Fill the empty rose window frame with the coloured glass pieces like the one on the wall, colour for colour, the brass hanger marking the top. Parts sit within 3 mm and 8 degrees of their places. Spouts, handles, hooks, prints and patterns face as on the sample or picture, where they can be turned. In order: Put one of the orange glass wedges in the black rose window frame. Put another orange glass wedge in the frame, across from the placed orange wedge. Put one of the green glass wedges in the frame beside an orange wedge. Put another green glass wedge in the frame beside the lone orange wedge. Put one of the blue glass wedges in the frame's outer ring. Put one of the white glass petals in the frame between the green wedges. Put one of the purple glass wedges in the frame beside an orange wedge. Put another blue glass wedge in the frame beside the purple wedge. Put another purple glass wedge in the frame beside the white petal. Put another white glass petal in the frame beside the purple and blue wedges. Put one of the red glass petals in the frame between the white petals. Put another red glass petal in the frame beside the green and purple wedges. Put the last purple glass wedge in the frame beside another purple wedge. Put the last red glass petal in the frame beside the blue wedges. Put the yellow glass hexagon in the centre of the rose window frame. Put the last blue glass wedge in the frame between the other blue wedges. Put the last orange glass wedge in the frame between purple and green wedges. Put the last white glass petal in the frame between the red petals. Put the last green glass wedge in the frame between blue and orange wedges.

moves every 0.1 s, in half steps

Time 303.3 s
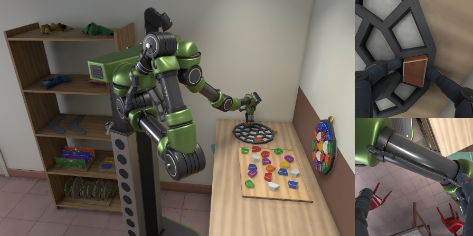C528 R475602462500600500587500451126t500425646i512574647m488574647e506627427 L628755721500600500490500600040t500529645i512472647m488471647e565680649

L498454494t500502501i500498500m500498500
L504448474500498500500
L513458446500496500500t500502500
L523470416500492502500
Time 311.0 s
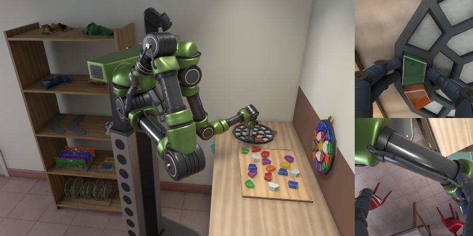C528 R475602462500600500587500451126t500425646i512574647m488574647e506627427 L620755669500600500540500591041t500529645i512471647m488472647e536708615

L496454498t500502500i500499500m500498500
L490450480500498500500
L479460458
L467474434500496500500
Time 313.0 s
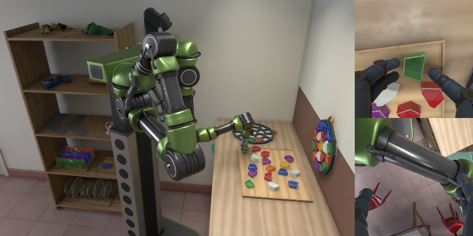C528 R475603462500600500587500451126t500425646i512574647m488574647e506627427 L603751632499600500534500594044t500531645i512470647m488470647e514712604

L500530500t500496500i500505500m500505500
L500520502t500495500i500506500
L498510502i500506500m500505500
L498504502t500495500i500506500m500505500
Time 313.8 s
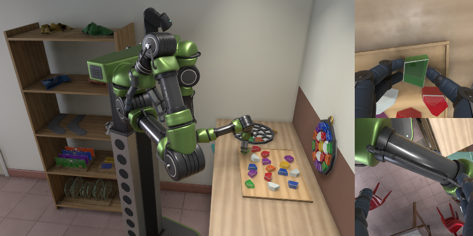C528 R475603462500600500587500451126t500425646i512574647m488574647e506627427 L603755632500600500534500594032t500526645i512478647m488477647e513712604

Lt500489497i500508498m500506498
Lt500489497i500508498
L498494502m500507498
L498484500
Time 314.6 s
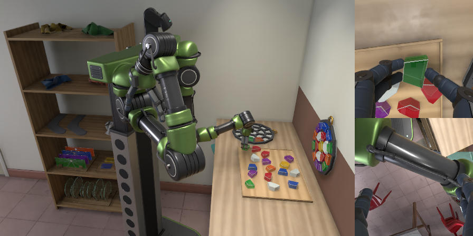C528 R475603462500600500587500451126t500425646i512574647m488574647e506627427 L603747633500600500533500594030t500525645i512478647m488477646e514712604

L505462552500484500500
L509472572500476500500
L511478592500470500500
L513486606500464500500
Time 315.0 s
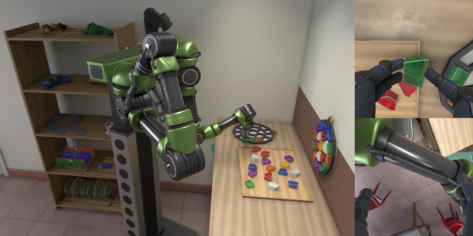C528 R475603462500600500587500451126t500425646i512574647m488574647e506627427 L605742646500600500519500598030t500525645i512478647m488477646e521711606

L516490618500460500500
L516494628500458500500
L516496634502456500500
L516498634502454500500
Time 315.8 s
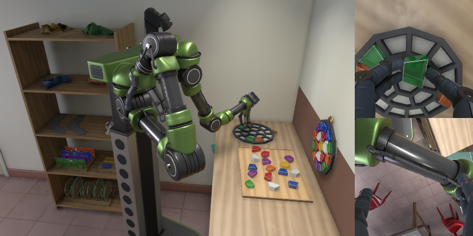C528 R475602462500600500587500451126t500425646i512574647m488574647e506627427 L612743693499600499465500594030t500525645i512478647m488477646e546702627

L514512618502462500500
L513512608502466498500
L511514592502470498500
L509516574502476498500
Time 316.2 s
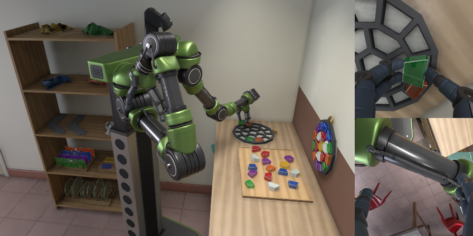C528 R475602462500600500587500451126t500425646i512574647m488574647e506627427 L615746712500600500446500584030t500525645i512478647m488477646e557692641

L505514552500484500500
L500508526500492500500
hold
hold
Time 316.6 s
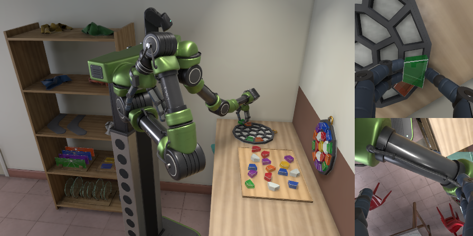C528 R475602462500600500587500451126t500425646i512574647m488574647e506627427 L615748717500600499442500581030t500525645i512478647m488477646e560686646

L498496498
hold
hold
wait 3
L496512496500496500500
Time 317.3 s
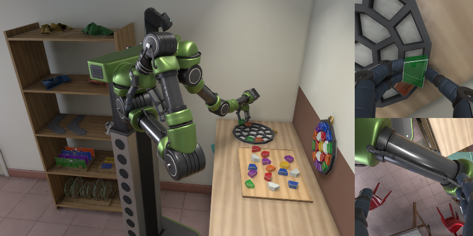C528 R475602462500600500587500451126t500425646i512574647m488574647e506627427 L615748716500600500442500581030t500525645i512478647m488477646e560686646

L496526496500494500500
L498534496
L498532498t500493498i500507498m500505499
L498524498t500498500i500502500m500502500
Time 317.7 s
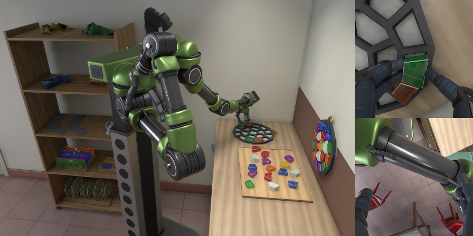C528 R475602462500600500587500451126t500425646i512574647m488574647e506627427 L615753716500600499440500580030t500525645i512478647m488477646e561685647

L498516500t500501500i500499500m500499500
Lt500502500i500498500m500498500
Lt500503500i500497500m500497500
Lt500503500i500496500m500496500
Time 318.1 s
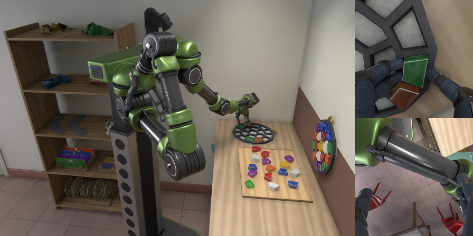C528 R475602462500600500587500451126t500425646i512574647m488574647e506627427 L615756716500600500440500580035t500527645i512476647m488475647e561685647

Li500495500
hold
L496494500
L496474498i500499499m500499500
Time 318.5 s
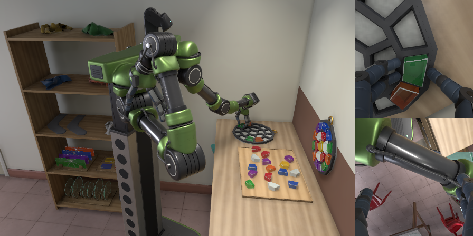C528 R475602462500600500587500451126t500425646i512574647m488574647e506627427 L615755716500600500440500580041t500529645i512471647m488472647e561685647

L498454498500496500500t500502500i500499499m500498499
L508450490500484498500m500498500
L518460478498468496500i500499500
L530472464496458496500
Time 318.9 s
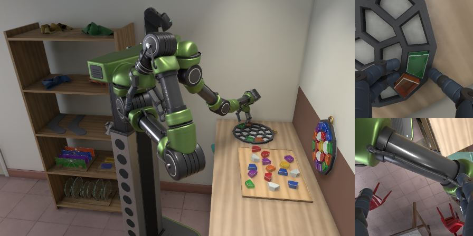C528 R475602462500600500587500451126t500425646i512574647m488574647e506627427 L617748714501600500433501574044t500531645i512470646m488470647e562685646

L539478453496454496500
L547486441496454496500
L555488431498454494500
L561492421498452494500
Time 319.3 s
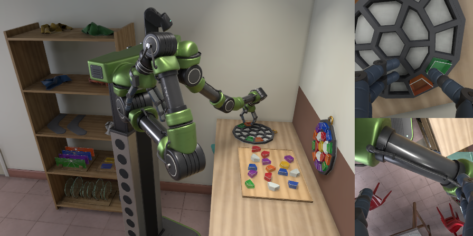C528 R475602462500600500587500451126t500425646i512574647m488574647e506627427 L625746705504600498415504552044t500531645i512470646m488470647e568680646

L565494415496452494500
L569498407496454496500
L571500401496454496500
L571502395496454494500
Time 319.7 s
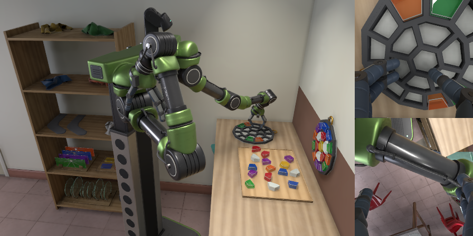C528 R475602462500600500587500451126t500425646i512574647m488574647e506627427 L638745689508600499404508525044t500531645i512470646m488470647e577673642

L569502389496452494500
L565504385496454494500
L560502383496454494500
L556504381496454494500
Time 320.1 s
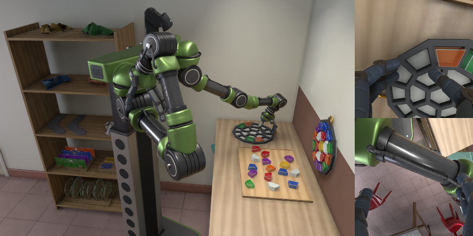C528 R475602462500600500587500451126t500425646i512574647m488574647e506627427 L651747668511599500401511496044t500531645i512470646m488470647e585667636

L550502377496452494500
L544500373496452496500
L538498371496452498500
L532498370494454500500
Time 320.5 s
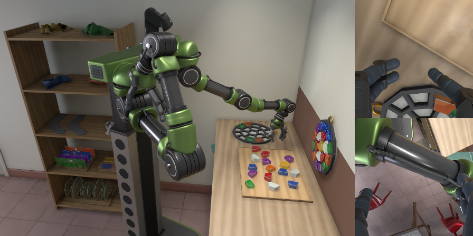C528 R475602462500600500587500451126t500425646i512574647m488574647e506627427 L660747646513599502406513467044t500531645i512470646m488470647e588666627

L524498368494454502500
L512498366494454504500
L502500366494454504500
L488500366494454504500
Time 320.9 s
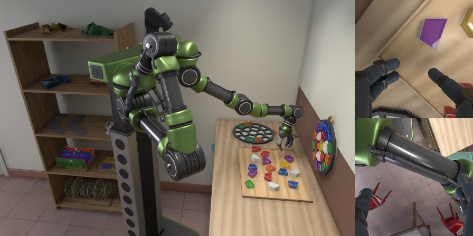C528 R475602462500600500587500451126t500425646i512574647m488574647e506627427 L663747622511599502419510442044t500531645i512470646m488470647e588671617

L476500368494454506500
L462498372494454508500
L452498375494454508500
L442498379496452508500
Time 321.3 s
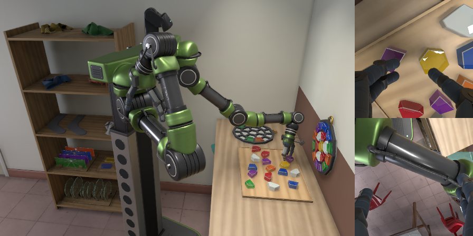C528 R475602462500600500587500451126t500425646i512574647m488574647e506627427 L658747599506600502439505421044t500531645i512470646m488470647e579683607

L438500385496454508500
L443502405496458508500
L455504429494464508500
L473502460496476504500
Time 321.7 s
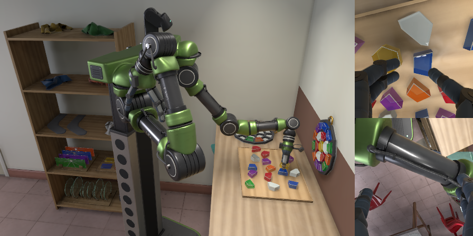C528 R475603462500600500587500451126t500425646i512574647m488574647e506627427 L648748581501600501462501408044t500531645i512470646m488470647e568693601

L488500484498488502500
hold
hold
hold
hold
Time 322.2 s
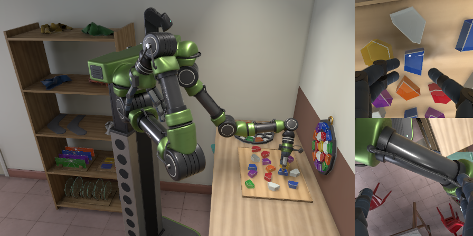C528 R475603462500600500587500451126t500425646i512574647m488574647e506627427 L647748578500600500467500406044t500531645i512470646m488470647e566694600

hold
L498500502
hold
L500500502
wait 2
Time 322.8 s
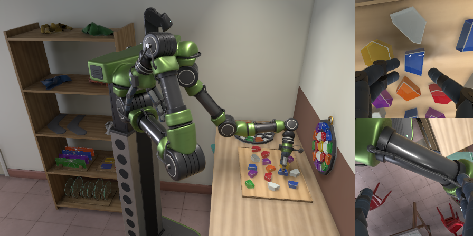C528 R475603462500600500587500451126t500425646i512574647m488574647e506627427 L647748579500600500466500406044t500531645i512470646m488470647e567694600

L498498502
hold
L498506502500498500500
L502522502500496500500
L502532502
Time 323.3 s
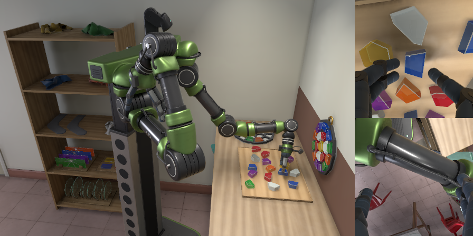C528 R475603462500600500587500451126t500425646i512574647m488574647e506627427 L647751579500600500468500405044t500531645i512470646m488470647e567694601

L502532502
L500522500t500495500i500505500m500505500
L498514500
L498506500i500505500m500505500
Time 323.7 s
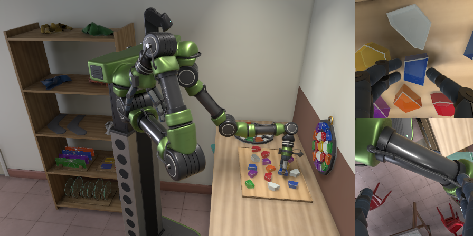C528 R475603462500600500587500451126t500425646i512574647m488574647e506627427 L648755579500600500468500405036t500527645i512474646m488474647e567694601

Lt500496500i500505500m500505500
Lt500496500i500505500m500505500
Lt500499500i500505500m500505500
Lt500498499i500501499m500502499
Lt500494498i500503498m500504498
L498494502t500489497i500506498m500506498
